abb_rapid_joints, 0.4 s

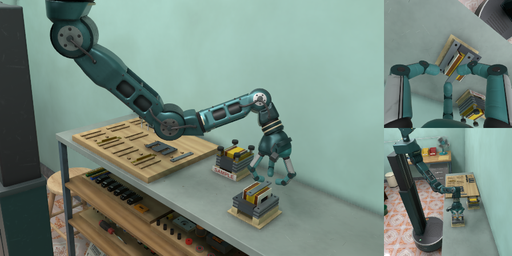R joints 36 41 72 -28 -84 -137, 499 -365 133, 0 0 -100, -13 99 0, 37, tips 0 -27 137, 24 14 136, -23 13 136. Torso joints 744. Base. Camera -315 -943 665, 61 71 -36, 77 -64 5
MoveAbsJ [35.7,41.1,71.7,-28.2,-84.0,-137.5], vmax, fine, tool0;
g_MoveTo 37.2;
Set_thumb [0.0,-26.7,136.8];
Set_index [23.6,13.6,136.3];
Set_middle [-23.2,13.4,136.3];
Set_torso [743.6];
Set_base [0.0,0.0,0.0];

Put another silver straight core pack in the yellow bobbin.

g_MoveTo 77.9;
Set_thumb [0.0,-50.2,151.8];
Set_index [43.3,25.2,151.6];
Set_middle [-43.3,25.2,151.6];
